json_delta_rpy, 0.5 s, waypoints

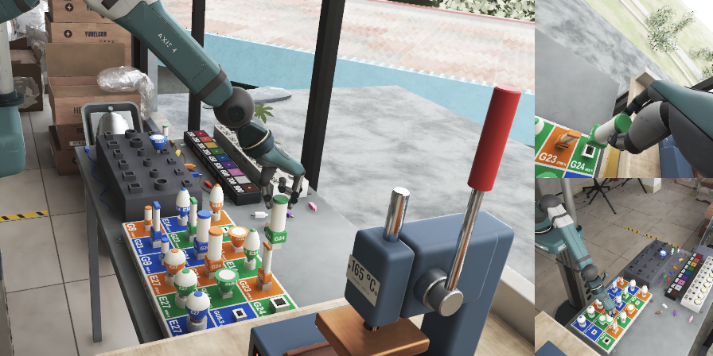R 227 671 270, 0 -1 -100, 26 97 -1, 15, tips 15 26 124, 15 67 125, 7 45 63. Base. Camera 1089 185 787, -80 42 -42, 42 90 10

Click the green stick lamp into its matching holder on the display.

{"arm": {"position": {"x": -0.8, "y": -0.1, "z": 0.4}, "rotation": {"roll": 0.0, "pitch": 0.0, "yaw": 0.1}, "grip": 0.00, "thumb": {"thumb_x": 0.0, "thumb_y": 14.0, "thumb_z": -4.0}, "index": {"index_x": 2.0, "index_y": -13.6, "index_z": -3.9}, "middle": {"middle_x": 0.0, "middle_y": 0.1, "middle_z": 0.0}}, "base": {"forward": 58.4, "left": 0.1, "turn_left": 0.3}}
